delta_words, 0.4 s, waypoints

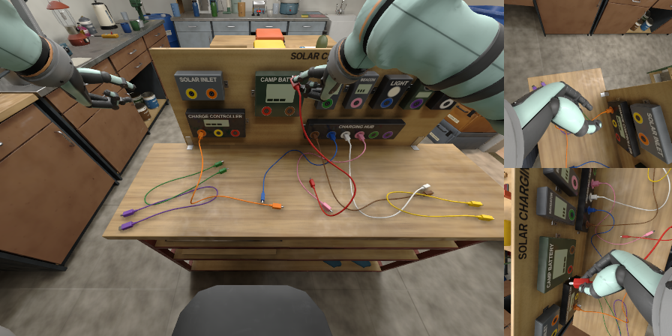R 107 167 397, -64 25 73, 43 90 7, 0, tips 9 32 104, 13 49 106, 5 38 52. L -268 173 355, 54 45 71, 64 -77 0, 13, tips 13 -21 104, 13 -57 105, 5 -36 62. Base. Head 0 42. Camera 504, 0 76 65, 100 0 0

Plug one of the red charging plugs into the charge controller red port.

R left 68 down 77 away 13 tipnear 3 cw 1 tipleft 10 open 1t508526488i506474487 L right 28 down 34 away 15 tipright 5 open 1t500500500i500500500m500500500 B500500500
